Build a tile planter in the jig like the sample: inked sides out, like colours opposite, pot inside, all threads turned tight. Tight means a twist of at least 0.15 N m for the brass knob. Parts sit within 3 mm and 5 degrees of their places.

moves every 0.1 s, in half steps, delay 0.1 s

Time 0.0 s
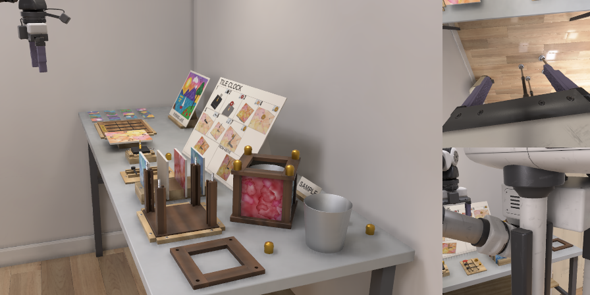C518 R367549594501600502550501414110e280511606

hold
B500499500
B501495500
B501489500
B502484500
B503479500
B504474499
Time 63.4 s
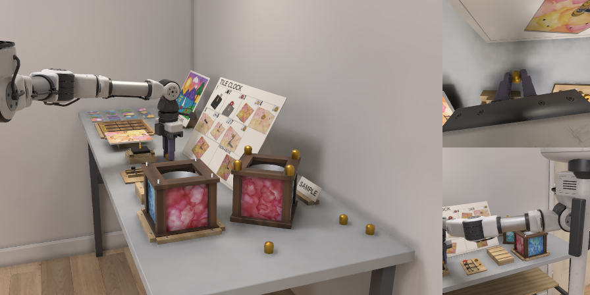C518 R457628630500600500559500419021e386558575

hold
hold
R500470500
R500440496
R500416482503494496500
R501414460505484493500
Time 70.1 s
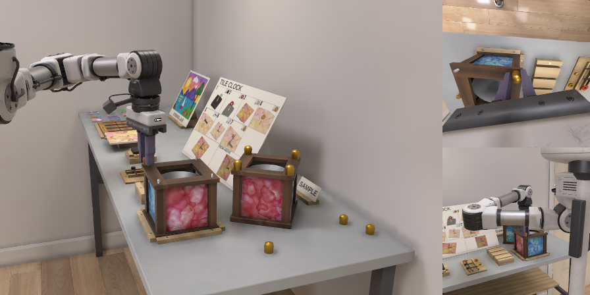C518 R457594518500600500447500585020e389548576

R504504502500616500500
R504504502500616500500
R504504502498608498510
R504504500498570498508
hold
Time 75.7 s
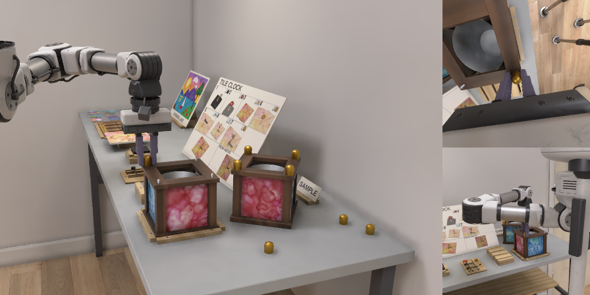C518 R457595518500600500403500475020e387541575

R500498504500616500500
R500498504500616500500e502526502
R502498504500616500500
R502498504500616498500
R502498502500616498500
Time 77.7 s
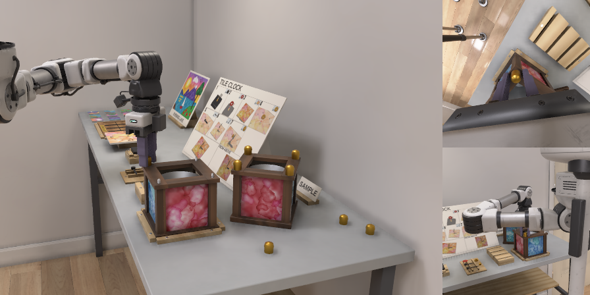C518 R457595518501600500526500597028e388548576

R500502500500384500500
R500500502500384500500
R500498500500384500500
R500498500500384500500
R500500500500386500500
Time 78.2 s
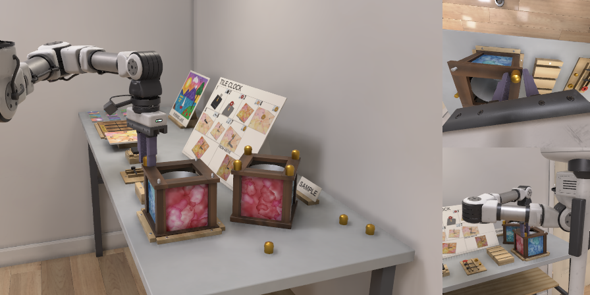C518 R457594518500600500429500571028e387539575

R500502500500386500500e496484498
R498500500500384502500
R500500500500384502500
R500500500500384500500
R500500500502384500500
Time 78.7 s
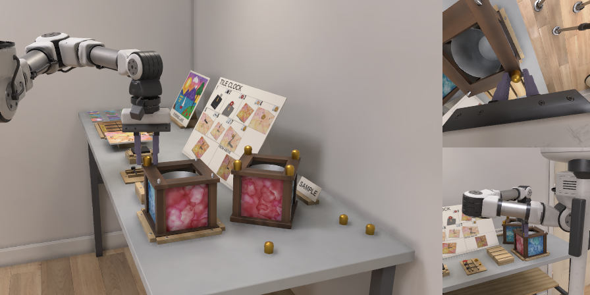C518 R457594518500600500403500474028e387533574

R498500500502384500500e498482496
R500500500500384500500e500496498
R500500500500384500500
R500500500500384500500
R500500500500386500500
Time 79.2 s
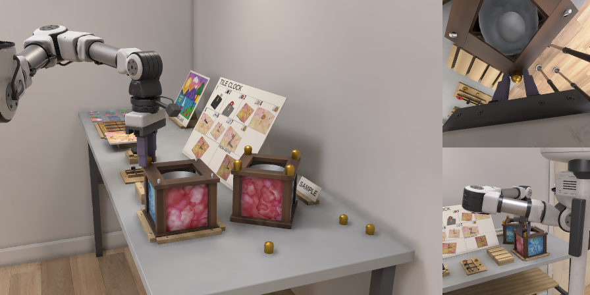C518 R457595518500600500474500403028e386528574

R500498500500386500500
R500500500500384500500e497472492
R500500500500392502500
R500500500500430502500
hold
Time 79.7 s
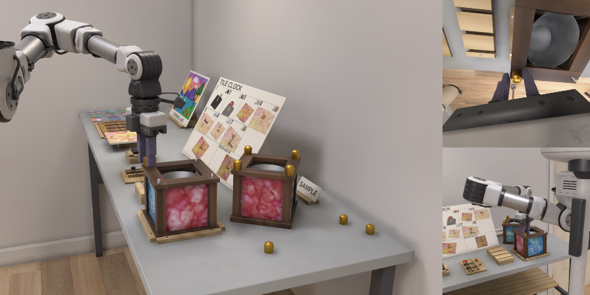C518 R457595518500600500569500428028e385521571

R500500500
R500500500500500500472
hold
R500500500
hold
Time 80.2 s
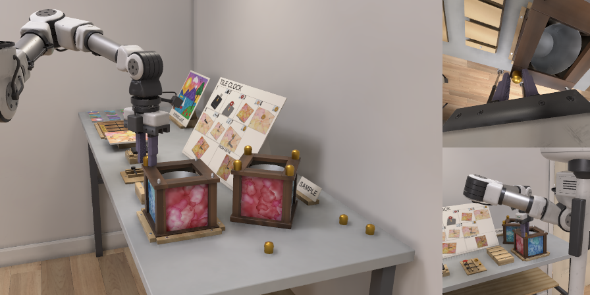C518 R457594518500600500577500437021e386519571

R498500502500508500500
R498500502500548500500
R500500500500590498500
R500500500500612498500
R498500502500616498500
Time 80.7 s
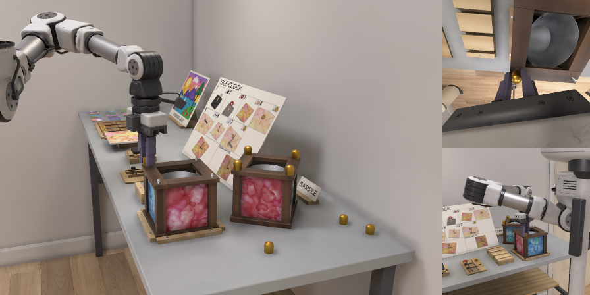C518 R457594518500600500553500415020e386522572

R498500502500616500500
R498500502498616500500
R498500502498616500500
R498500502500614500500
R500500502500614500500e505534505
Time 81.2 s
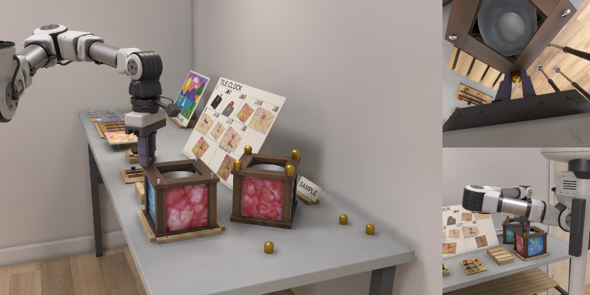C518 R457595518501600500453500412020e386530574

R500500502500616500500
R500498502498616500500
R500498502500616500500
R500498502500616500500
R500498504500616500500
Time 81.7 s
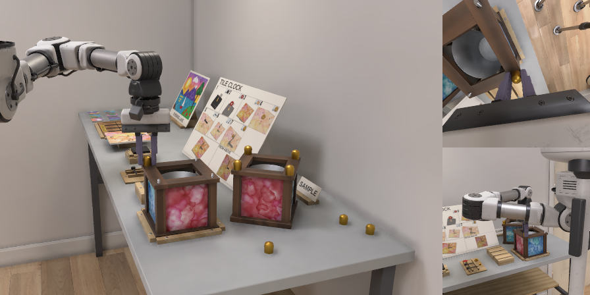C518 R457595518500600500400500496020e387537575

R500498504500614500500
R500498502500614500500
R502498502500616498500
R502498502500616498500
R502498502500616498500
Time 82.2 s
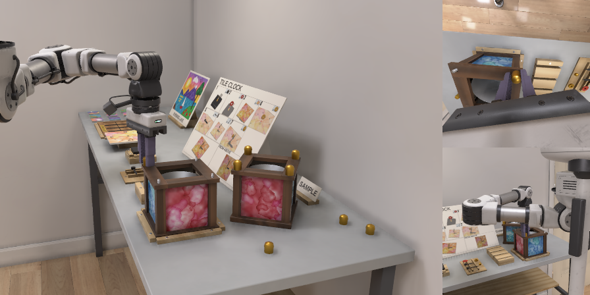C518 R457595518500600500447500585020e388543576

R502498502498616498500
R502498502498616500500
R502498502500608500510e504524502
R502498502500568498508
R502498500500526498500
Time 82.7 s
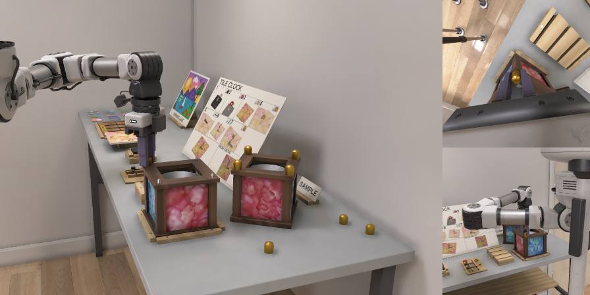C518 R457595518500600500545500589020e389548576

hold
hold
hold
R500500500500492500500
R500500500500454500500
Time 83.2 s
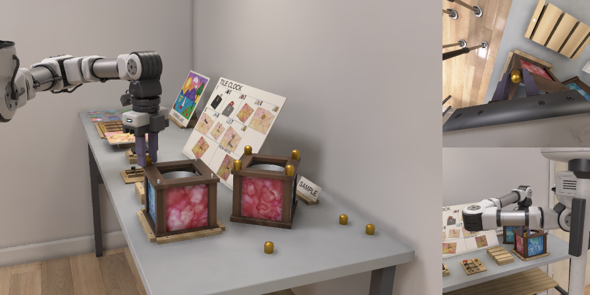C518 R457594518500600500555500584028e389549576

R500500500500412500500
R498500500500388500500
R500500500500384500500
R500500500500384500500
R500500500500384502500
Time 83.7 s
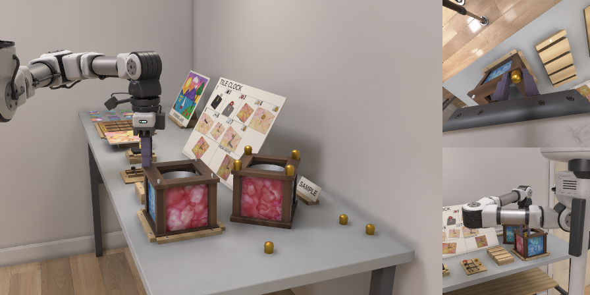C518 R457594518501600500484500599028e388545576

R500500500500384500500
R500500500500386500500
R500500500500386500500e498486498
R500500500500384500500
R500500500500384500500
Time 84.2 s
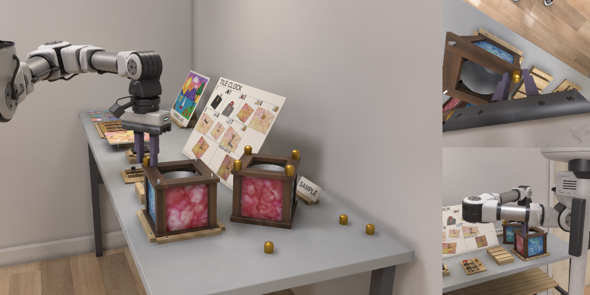C518 R457594518500600500407500536028e387540575

R500500500500384500500
R500500500500384500500
R500500500500384500500
R500500502500384500500
R500500502500384500500e499478494
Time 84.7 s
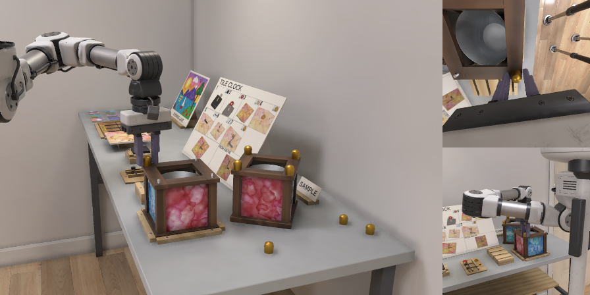C518 R457594518500600500422500437028e386533574

R498500500500386502500
R498500500500386500500
R500500500500384500500
R500500500500384500500
R500500500500384502500
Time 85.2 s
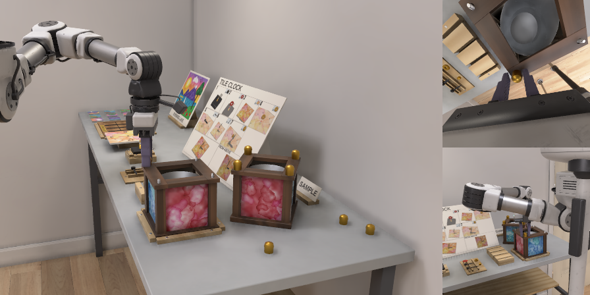C518 R457595518500600500515500401028e385526573

R500500500500392502500e501472492
R502500500502432500500
R500500500502474500500
hold
R500500500500500500472
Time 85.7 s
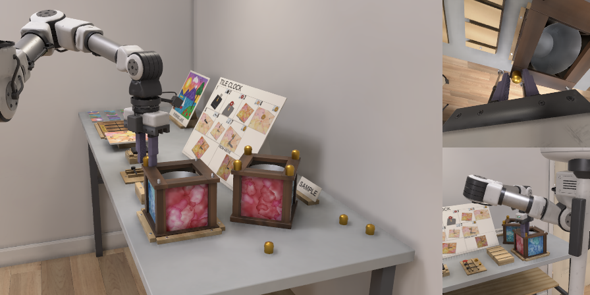C518 R457595518500600500577500436028e386520571

hold
hold
hold
hold
hold
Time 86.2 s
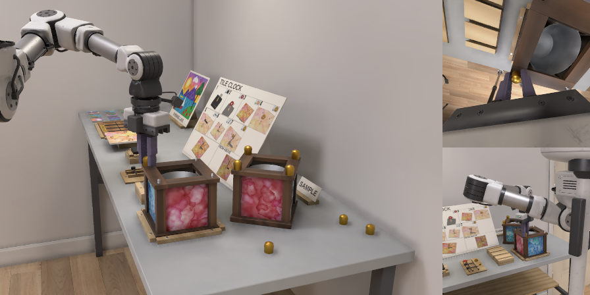C518 R457595518500600500577500436020e386520571

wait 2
R498500500500508500500
R498500500500546500500
R498498500498588500500
R498498500498612500500
R498498500498618500500
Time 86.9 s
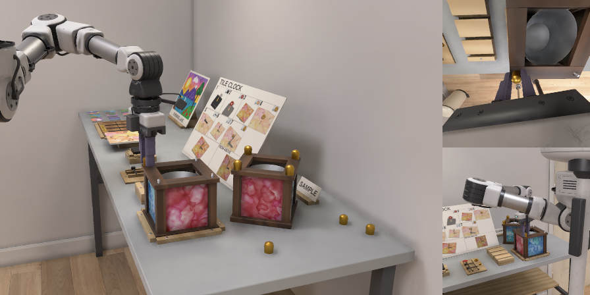C518 R457595518500600500545500411020e386522572

R498498502500618498500
R498498502498616498500
R498498502498616500500
R498498502500618500500e503536506
R500498502500618500500
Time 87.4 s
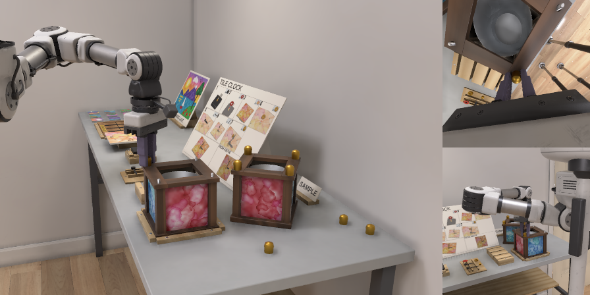C518 R457595518501600500445500416020e386530574

R500498502500616500500
R500498502500616500500
R500498502500618500500
R500498502500618500500
R500498502500616500500
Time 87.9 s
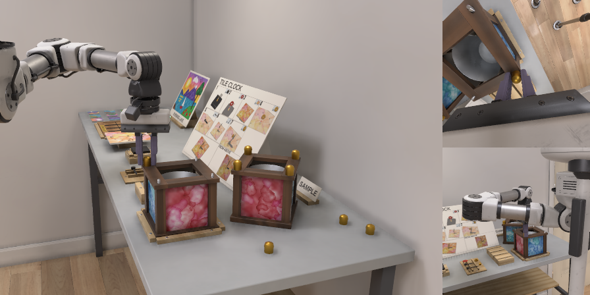C518 R457595518500600500400500506020e387538575

R500498504500616500500
R500498504500618500500
R502498502500618500500
R502498502500616500500
R502498502498616498500
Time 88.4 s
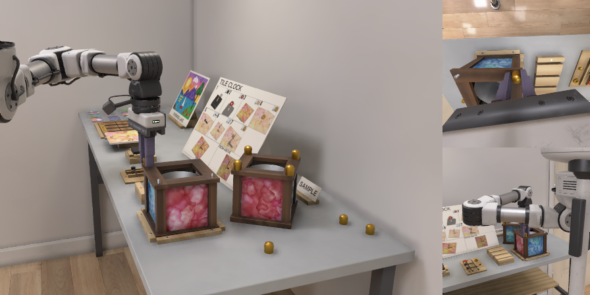C518 R457595518500600500455500590020e388543576

R502498502498616498500
R502498502500618498500
R500498502500610500510
R500498502500572500508
hold
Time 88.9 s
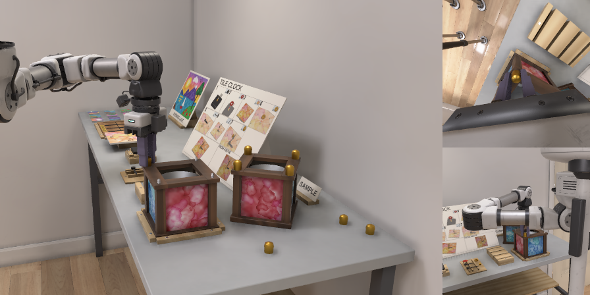C518 R457595518500600499550501587020e388548576

hold
R500498500502502500500
hold
hold
hold
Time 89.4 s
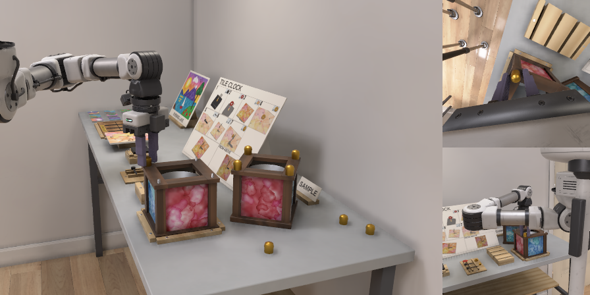C518 R457594518500600500555500583029e389548576

R500470500
R506440497500494498510
R527424487501468488500
R551426474501440478500
R572442461498418470500e549452488
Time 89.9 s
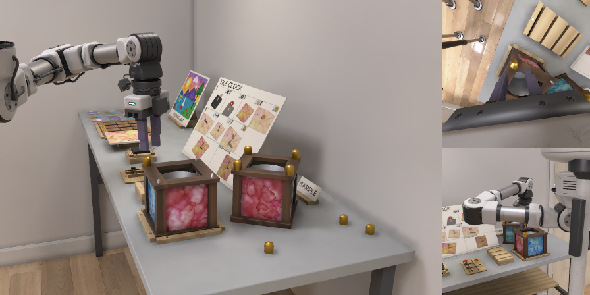C518 R461582516506600501542497591039e390542575

R583460456492404467500e558460483
R587476453485398472500
R587484451477396477500
R587490449472396483500
R587496449468396488500
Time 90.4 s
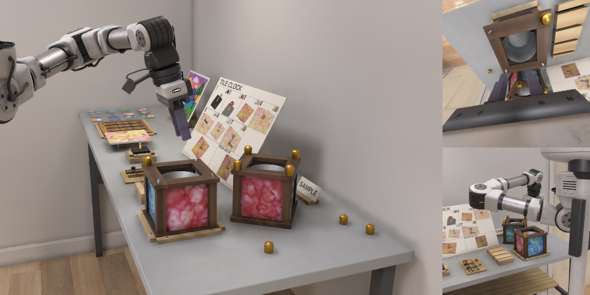C518 R482573504527596505456508590039e406531570

R584506448467396494500e584496462
R583516450466396498500
R579538450468398502500
R575558453471402508500
R567576456475410511500
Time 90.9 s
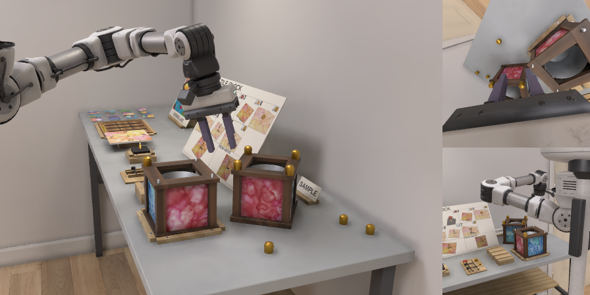C518 R504578491526597502404525514039e428529559

R562588460480416515500
R552596466486426516500
R547598470488432518500e560560448
R543600473492438517500
R537600475494444517500
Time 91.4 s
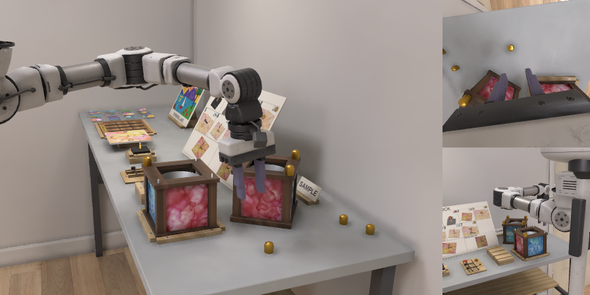C518 R519601481511599500417509445039e447540546

R530584478498456514500
R520562485499468512500
R509534493501484506500
hold
R500500500
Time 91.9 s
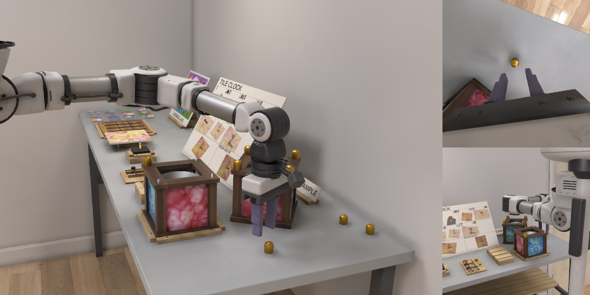C518 R525618477500600500436500423039e456551535

hold
R502502500
R511520491
R518538484
R516546486
R507542493500500500462
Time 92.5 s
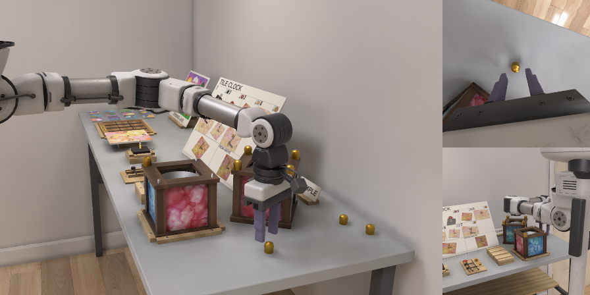C518 R527622475500600500436500423039e457553532

R502526500
R500512502
hold
hold
hold
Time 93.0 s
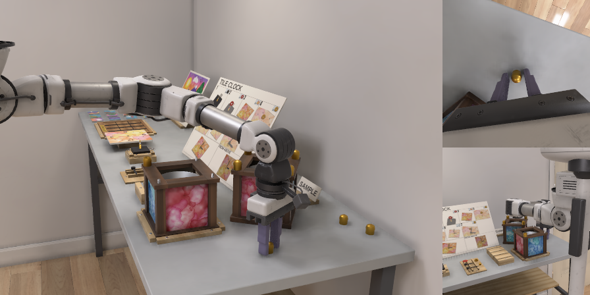C518 R528628475500600500436500423025e458556531

hold
hold
hold
R500470500
R500436500500496500500
R491410507500476500500
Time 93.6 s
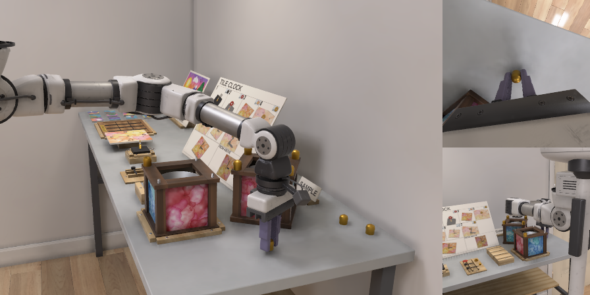C518 R528624475500600500436500423020e458555531

R480402517498452500500
R471406526500424500500
R463416531500404500500
R460428533500394502500
R458438535500392502500e466466538
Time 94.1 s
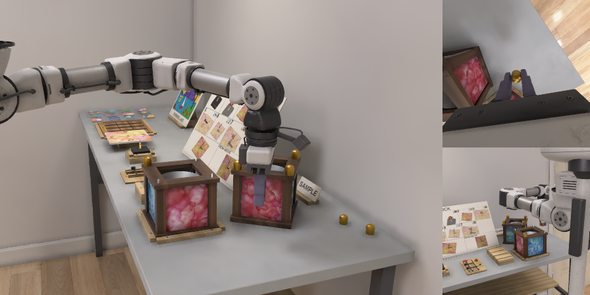C518 R521601480501600500492500400020e453542538

R458450535500392502500
R458462535500394500500
R460470535500394500500
R458478535500392502500
R458486535500392502500
